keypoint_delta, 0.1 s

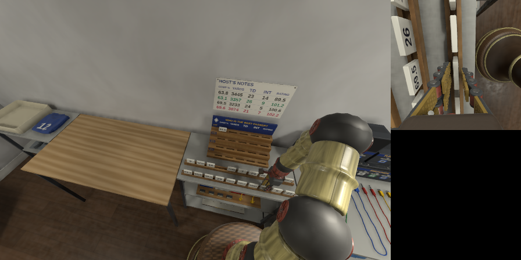R 440 942 373, 0 100 -1, -22 -1 -98, 20. Base. Camera 992, 0 74 67, 100 0 0

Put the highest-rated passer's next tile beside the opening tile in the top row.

R500500500495500481504500518
